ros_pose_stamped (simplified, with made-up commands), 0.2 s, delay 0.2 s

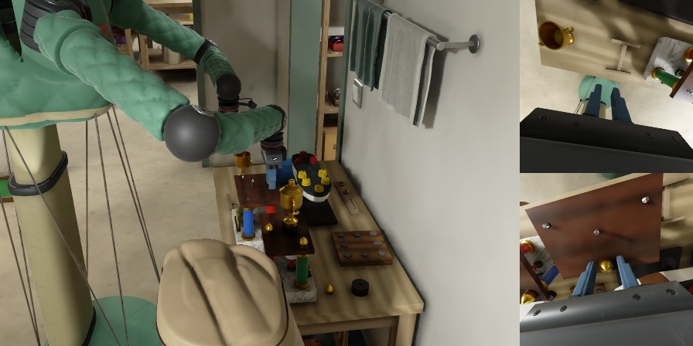R 644 -174 189, -1 0 -100, -10 100 0, 38. L 517 65 213, 0 0 -100, 9 -100 0, 18. Base. Camera 549 -1619 980, 4 88 -46, 100 -4 0
right_pose: {position: {x: 0.6444, y: -0.1738, z: 0.1893}, orientation: {x: 0.049, y: -0.999, z: -0.001, w: 0.003}}
right_gripper: {position: 0.0381}
left_pose: {position: {x: 0.5173, y: 0.0655, z: 0.2125}, orientation: {x: 0.999, y: 0.047, z: 0.000, w: 0.001}}
left_gripper: {position: 0.0183}
base: {forward: 0.0000, left: 0.0000, turn_left: 0.000}

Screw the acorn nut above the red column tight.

right_pose: {position: {x: 0.6450, y: -0.1735, z: 0.1864}, orientation: {x: 0.051, y: -0.999, z: 0.001, w: 0.002}}
left_pose: {position: {x: 0.5171, y: 0.0654, z: 0.2125}, orientation: {x: 0.999, y: 0.047, z: 0.000, w: 0.001}}
